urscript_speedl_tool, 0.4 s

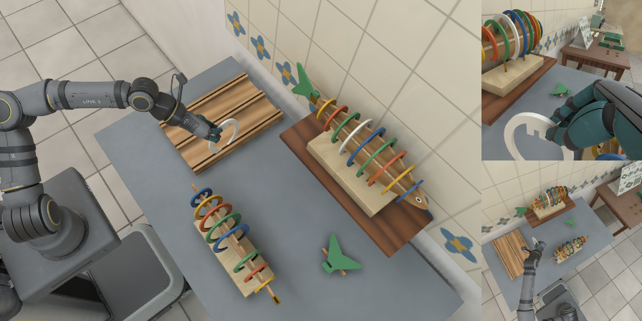R -70 818 485, 48 80 36, 60 0 -80, 2, tips 13 31 104, 18 45 106, 4 47 105. Base. Camera 1145, -1 90 43, 100 1 0

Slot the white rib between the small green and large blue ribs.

speedl(in_tool([-0.035, 0.200, -0.132, 0.00, 0.00, 0.00]), a=5)
rq_move(255)
set_thumb([0.000, 0.000, 0.000])
set_index([0.000, 0.000, 0.000])
set_middle([0.000, 0.000, 0.000])
set_base([0.000, 0.000, 0.000])
